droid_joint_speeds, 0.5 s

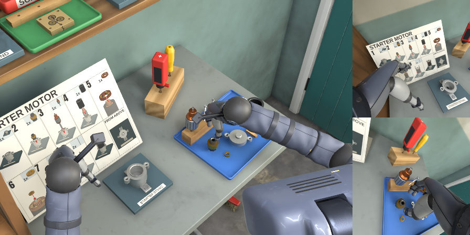R joints 49 38 -47 99 28 -87 56, 615 -235 97, 0 0 -100, 96 -28 0, 40, tips 15 19 124, 24 74 125, 6 75 125, -10 40 66, -21 39 60. L joints 41 23 -15 109 31 -97 48, 595 181 208, 9 -38 -92, -97 -24 0, 96, tips 15 12 123, 21 -106 124, 4 -106 125, -13 -107 122, -28 -104 102. Torso joints 736. Base. Camera -82 304 1145, 57 -33 -75, -49 -87 1

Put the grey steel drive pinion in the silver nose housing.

[-0.03, 0.01, -0.06, -0.03, -0.02, 0.08, 0.02, 0.58, 0.000, 0.000, 0.000, 0.000, 0.000, 0.000, 0.000, 0.000, 0.000, 0.000, 0.000, 0.000, 0.000, 0.000, 0.000, 0.00, 0.00, 0.00, 0.00, 0.00, 0.00, 0.00, 0.00, 0.000, 0.000, 0.000, 0.000, 0.000, 0.000, 0.000, 0.000, 0.000, 0.000, 0.000, 0.000, 0.000, 0.000, 0.000, 0.002, 0.000, 0.000, 0.000]
